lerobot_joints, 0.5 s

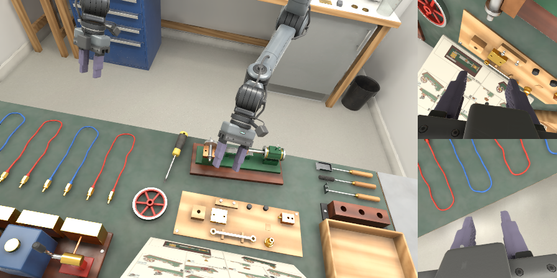R joints -25 11 9 124 -44 -69 44, 357 -280 201, 42 0 -91, 0 -100 0, 40. L joints -22 3 -6 104 9 -38 -146, 441 245 133, 70 5 -71, -44 82 -37, 59. Torso joints 786. Base. Camera 858 271 768, -60 -14 -79, -38 92 13
{"right_j1.pos": -25.2, "right_j2.pos": 11.3, "right_j3.pos": 9.3, "right_j4.pos": 124.0, "right_j5.pos": -43.7, "right_j6.pos": -68.8, "right_j7.pos": 44.5, "right_grip.pos": 42, "left_j1.pos": -21.7, "left_j2.pos": 3.1, "left_j3.pos": -5.9, "left_j4.pos": 104.0, "left_j5.pos": 9.1, "left_j6.pos": -37.8, "left_j7.pos": -145.6, "left_grip.pos": 63, "t1.pos": 785.6, "forward.pos": 0.0, "left.pos": 0.0, "turn_left.pos": 0.0}

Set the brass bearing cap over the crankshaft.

{"right_j1.pos": -25.2, "right_j2.pos": 11.1, "right_j3.pos": 9.4, "right_j4.pos": 124.0, "right_j5.pos": -44.0, "right_j6.pos": -69.0, "right_j7.pos": 44.6, "right_grip.pos": 42, "left_j1.pos": 1.1, "left_j2.pos": 12.7, "left_j3.pos": -12.6, "left_j4.pos": 83.1, "left_j5.pos": -1.3, "left_j6.pos": -56.9, "left_j7.pos": -147.2, "left_grip.pos": 63, "t1.pos": 785.4, "forward.pos": -0.1, "left.pos": 0.0, "turn_left.pos": 0.0}
